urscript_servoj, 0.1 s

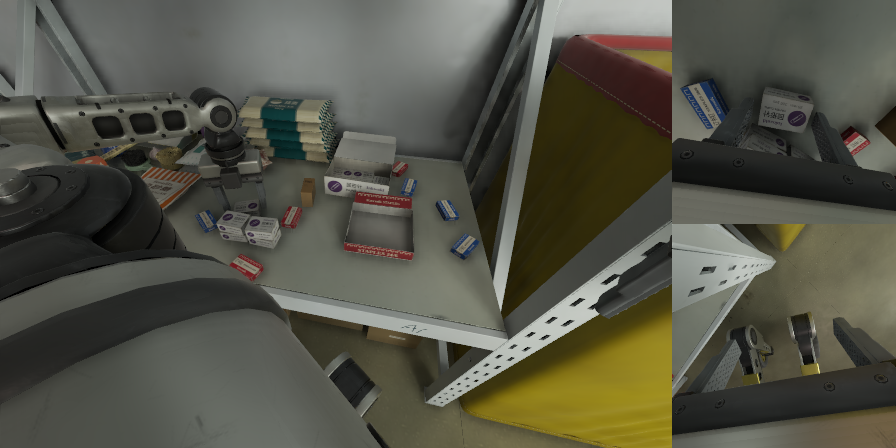R joints 110 33 -83 117 -67 98 -94, 330 -87 728, 0 0 -100, 0 -100 0, 110. L joints 89 112 -99 114 87 -81 60, 242 514 542, 0 0 -100, 85 -53 0, 70. Torso joints 46. Base. Head 47 46. Camera 95 59 921, 48 51 -72, 73 -69 0
servoj([1.9152, 0.5831, -1.4507, 2.0437, -1.1706, 1.7074, -1.6356]) # right
rq_move(0) # right
servoj([1.5479, 1.9519, -1.7262, 1.9875, 1.5098, -1.4084, 1.0525]) # left
rq_move(94) # left
set_torso([0.046])
set_base([0.000, 0.000, 0.0000])
set_head([0.8140, 0.7988])

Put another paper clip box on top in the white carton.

servoj([1.5425, 1.9478, -1.7366, 1.9863, 1.5054, -1.3920, 1.0555]) # left
set_base([0.000, 0.000, -0.0001])
